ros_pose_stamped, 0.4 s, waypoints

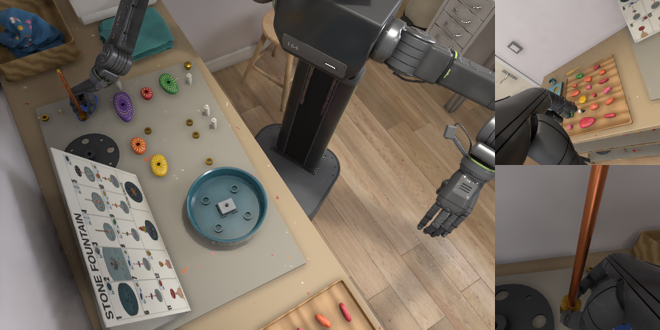R 549 -494 96, 46 19 -87, 38 -92 1, 9, tips 13 24 104, 13 53 105, 6 37 53, -8 35 48, -18 35 43. L 379 423 325, 0 0 -100, -100 0 0, 81, tips 13 10 103, 18 -89 104, 3 -90 105, -11 -90 102, -24 -88 86. Base. Camera 884 227 1068, -43 -21 -88, -55 83 7
right_pose: {position: {x: 0.5488, y: -0.4942, z: 0.0961}, orientation: {x: -0.947, y: -0.189, z: -0.255, w: 0.048}}
right_gripper: {position: 0.0086}
right_thumb: {thumb_x: 0.0131, thumb_y: 0.0242, thumb_z: 0.1041}
right_index: {index_x: 0.0127, index_y: 0.0534, index_z: 0.1055}
right_middle: {middle_x: 0.0057, middle_y: 0.0375, middle_z: 0.0528}
right_ring: {ring_x: -0.0082, ring_y: 0.0345, ring_z: 0.0475}
right_little: {little_x: -0.0184, little_y: 0.0347, little_z: 0.0431}
left_pose: {position: {x: 0.3785, y: 0.4235, z: 0.3247}, orientation: {x: 0.707, y: -0.707, z: 0.000, w: 0.002}}
left_gripper: {position: 0.0806}
left_thumb: {thumb_x: 0.0126, thumb_y: 0.0104, thumb_z: 0.1033}
left_index: {index_x: 0.0177, index_y: -0.0891, index_z: 0.1042}
left_middle: {middle_x: 0.0033, middle_y: -0.0896, middle_z: 0.1052}
left_ring: {ring_x: -0.0105, ring_y: -0.0901, ring_z: 0.1021}
left_little: {little_x: -0.0237, little_y: -0.0879, little_z: 0.0857}
base: {forward: 0.0000, left: 0.0000, turn_left: 0.000}

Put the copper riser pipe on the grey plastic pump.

right_pose: {position: {x: 0.5429, y: -0.3817, z: 0.1129}, orientation: {x: -0.862, y: -0.434, z: -0.234, w: 0.116}}
right_gripper: {position: 0.0000}
right_thumb: {thumb_x: 0.0160, thumb_y: 0.0508, thumb_z: 0.0926}
right_index: {index_x: 0.0190, index_y: 0.0245, index_z: 0.0908}
right_middle: {middle_x: 0.0057, middle_y: 0.0375, middle_z: 0.0523}
right_ring: {ring_x: -0.0082, ring_y: 0.0358, ring_z: 0.0466}
right_little: {little_x: -0.0181, little_y: 0.0346, little_z: 0.0430}
left_pose: {position: {x: 0.3784, y: 0.4239, z: 0.3247}, orientation: {x: 0.707, y: -0.707, z: 0.000, w: 0.001}}
